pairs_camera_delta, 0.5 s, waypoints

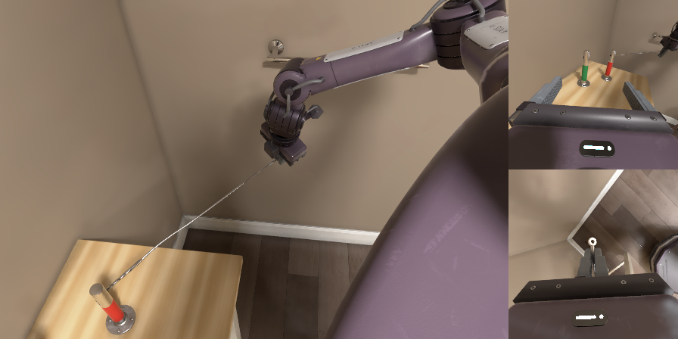R 67 -30 931, 1 39 92, 63 72 -31, 5. L -305 458 440, -23 -64 73, 97 -24 10, 110. Camera 1582, -3 -67 -74

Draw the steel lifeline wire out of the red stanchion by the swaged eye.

R: position x=+18 y=-14 z=+12 grip=-5 | L: position x=+0 y=+0 z=+0 rotation rx=+0.0 ry=-0.1 rz=+0.0
